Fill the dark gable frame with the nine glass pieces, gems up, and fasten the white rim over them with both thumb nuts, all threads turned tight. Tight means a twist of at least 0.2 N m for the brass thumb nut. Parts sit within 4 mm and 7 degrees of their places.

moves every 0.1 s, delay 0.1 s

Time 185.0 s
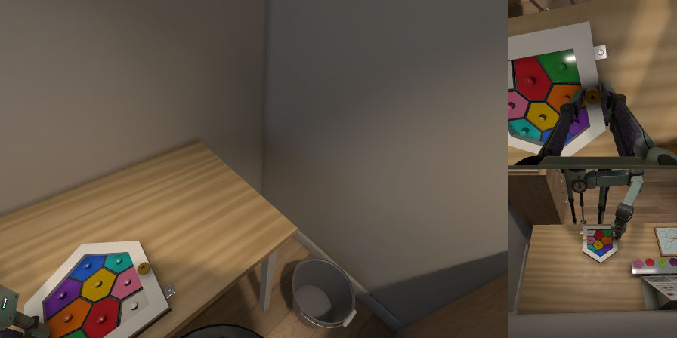C541 R398620271500600500417500444030e426575187

R500500500500437500500
R499499500500439500500
R499499500500438500500
R499500500500437500500
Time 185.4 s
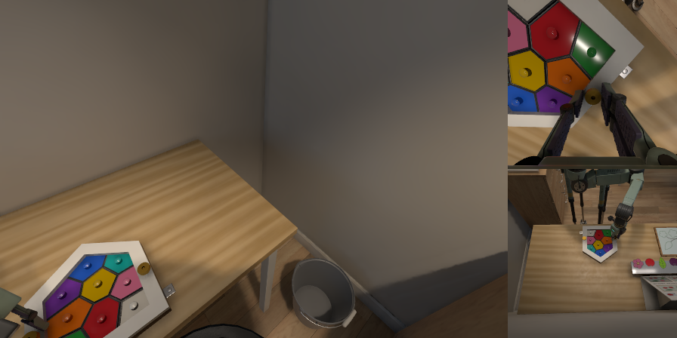C541 R398620271500600500488500401030e426570186

R500500500501439500500
R500500500501438500500
R500500500500438500500
R500500500500438500500
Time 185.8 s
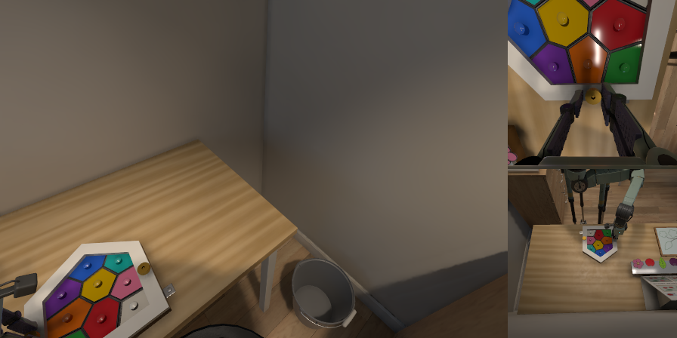C541 R398620271500600500571500429030e427565186

R500500499500438500500
R500500499500439500500
R500500499500437500500
R500500500500438500500
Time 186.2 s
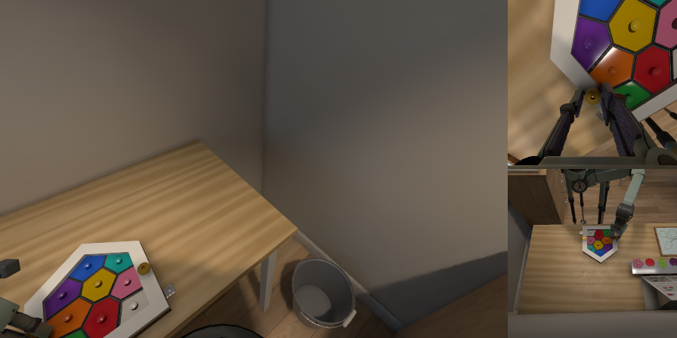C541 R398620271500600500600500510030e429558186

R500499500500438500500
R500500500500439500500
R500500500500437500500e503491500
R501500500501439500500e502498499
